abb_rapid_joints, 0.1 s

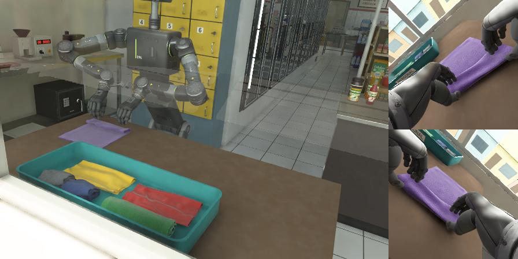R joints 75 38 -117 128 6 -71 104, 372 -75 849, 15 10 -98, 96 22 17, 26, tips 15 27 124, 21 68 125, 4 69 126, -12 70 121, -28 72 109. L joints 50 39 -91 129 3 -84 90, 365 77 850, 16 -7 -99, -98 7 -16, 27, tips 15 -27 124, 22 -68 125, 4 -68 125, -12 -70 121, -28 -72 109. Torso joints 335. Base. Camera 1576 1057 1463, -84 -39 -38, -46 89 9
T_ROB_R: MoveAbsJ [74.9,38.4,-116.6,127.7,6.5,-71.0,103.7], vmax, fine, tool0;
T_ROB_R: g_MoveTo 26.1;
T_ROB_R: Set_thumb [15.4,27.2,123.8];
T_ROB_R: Set_index [20.8,67.6,125.0];
T_ROB_R: Set_middle [4.1,69.1,125.7];
T_ROB_R: Set_ring [-12.1,69.5,121.1];
T_ROB_R: Set_little [-27.9,71.8,109.5];
T_ROB_L: MoveAbsJ [50.3,39.4,-90.6,128.8,2.9,-83.6,89.7], vmax, fine, tool0;
T_ROB_L: g_MoveTo 26.9;
T_ROB_L: Set_thumb [15.4,-26.6,123.7];
T_ROB_L: Set_index [21.6,-68.4,125.0];
T_ROB_L: Set_middle [3.9,-68.5,124.9];
T_ROB_L: Set_ring [-12.2,-69.6,121.4];
T_ROB_L: Set_little [-27.6,-71.6,109.2];
Set_torso [334.7];
Set_base [0.0,0.0,0.0];

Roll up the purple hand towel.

T_ROB_R: MoveAbsJ [73.5,38.3,-116.8,126.5,4.2,-70.4,104.4], vmax, fine, tool0;
T_ROB_R: g_MoveTo 29.0;
T_ROB_R: Set_thumb [15.3,25.8,124.0];
T_ROB_R: Set_index [20.8,68.1,125.1];
T_ROB_R: Set_middle [4.1,69.4,125.8];
T_ROB_R: Set_ring [-12.1,69.0,121.2];
T_ROB_R: Set_little [-27.8,71.6,109.5];
T_ROB_L: MoveAbsJ [49.3,39.2,-91.3,127.6,0.6,-82.6,90.0], vmax, fine, tool0;
T_ROB_L: g_MoveTo 29.1;
T_ROB_L: Set_thumb [15.4,-24.7,123.9];
T_ROB_L: Set_index [21.7,-69.1,125.2];
T_ROB_L: Set_middle [3.9,-68.0,124.5];
T_ROB_L: Set_little [-27.5,-71.5,109.2];
